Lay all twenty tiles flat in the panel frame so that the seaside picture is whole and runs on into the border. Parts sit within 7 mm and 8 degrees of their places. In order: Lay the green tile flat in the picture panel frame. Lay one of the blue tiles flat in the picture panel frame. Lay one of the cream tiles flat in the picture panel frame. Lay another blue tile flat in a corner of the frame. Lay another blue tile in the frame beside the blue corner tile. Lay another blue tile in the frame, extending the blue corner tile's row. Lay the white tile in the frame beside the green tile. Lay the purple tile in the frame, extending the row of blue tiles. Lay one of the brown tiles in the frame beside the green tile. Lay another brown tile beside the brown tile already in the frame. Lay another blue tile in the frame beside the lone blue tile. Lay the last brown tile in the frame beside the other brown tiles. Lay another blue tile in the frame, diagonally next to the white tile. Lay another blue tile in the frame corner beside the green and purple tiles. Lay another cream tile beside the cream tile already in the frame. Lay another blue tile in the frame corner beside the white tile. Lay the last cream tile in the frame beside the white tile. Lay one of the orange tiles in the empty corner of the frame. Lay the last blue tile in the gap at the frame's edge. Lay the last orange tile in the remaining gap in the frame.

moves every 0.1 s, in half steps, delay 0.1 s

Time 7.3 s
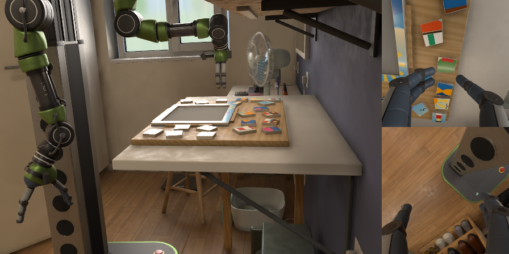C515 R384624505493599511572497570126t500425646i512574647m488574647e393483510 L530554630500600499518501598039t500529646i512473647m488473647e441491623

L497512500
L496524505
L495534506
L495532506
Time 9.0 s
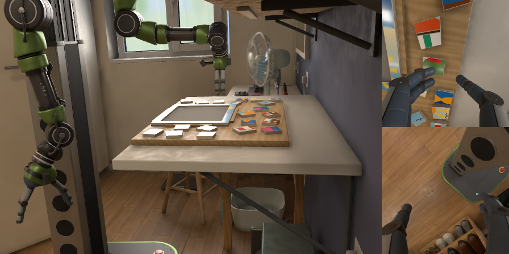C515 R384624505493599511572497570126t500425646i512574647m488574647e393483510 L529562631500600499519501598039t500529646i512473647m488473647e441491623

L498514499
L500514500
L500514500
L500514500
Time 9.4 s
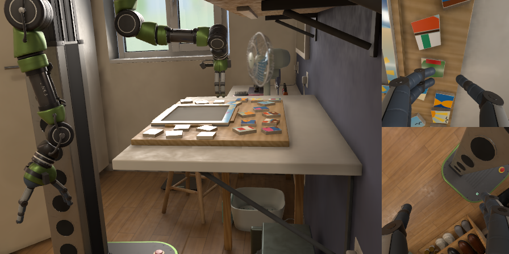C515 R384624505493599511572497570126t500425646i512574647m488574647e393483510 L529564631499600499519501598039t500529646i512473647m488473647e442491623

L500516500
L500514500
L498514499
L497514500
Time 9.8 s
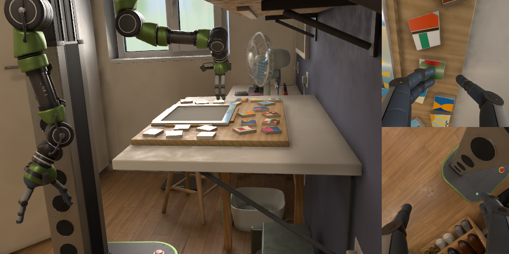C515 R384624505493599511572497570126t500425646i512574647m488574647e393483510 L529567631499600499519501598039t500529646i512473647m488473647e443491623

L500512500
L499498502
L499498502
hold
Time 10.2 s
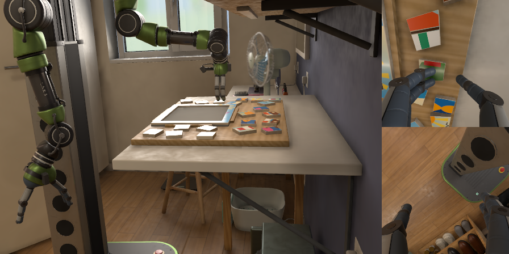C515 R384624505493599511572497570126t500425646i512574647m488574647e393483510 L529567631500600498519502598039t500529646i512473646m488473646e443491623

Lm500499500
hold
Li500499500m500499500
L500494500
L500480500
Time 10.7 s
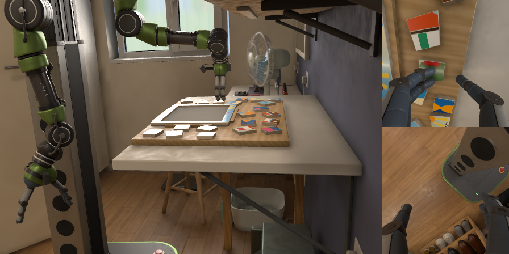C515 R384624505493599511572497570126t500425646i512574647m488574647e393483510 L529567631499600499519501598040t500529646i512472647m488472647e442491623

L500474500
Lm500501500
Li500501500
hold
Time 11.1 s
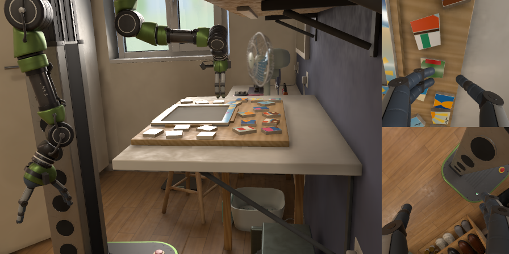C515 R384624505493599511572497570126t500425646i512574647m488574647e393483510 L529564631500600499519501598040t500529646i512472647m488472647e442491623

L500498500
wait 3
L495498496
L493496489
L487490476500498500500
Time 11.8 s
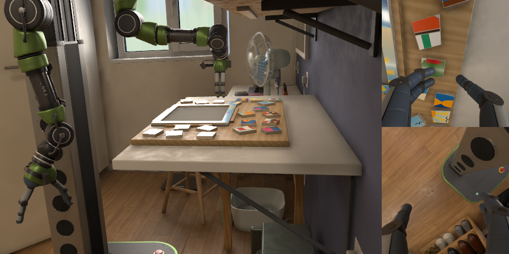C515 R384624505493599511572497570126t500425646i512574647m488574647e393483510 L529564631499600499519501598039t500529646i512473647m488473647e442491623

L482484466
L482486466501498498500
L486490473
L493496484500498500500
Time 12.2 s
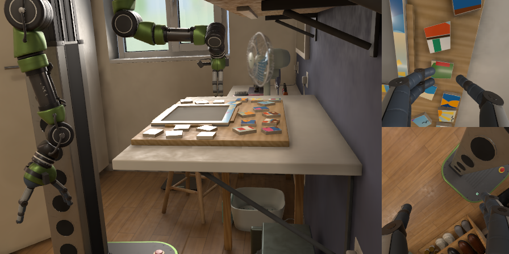C515 R384624505493599511572497570126t500425646i512574647m488574647e393483510 L526562625500600499518500598039t500529646i512473647m488473647e439491623

hold
hold
hold
hold
hold
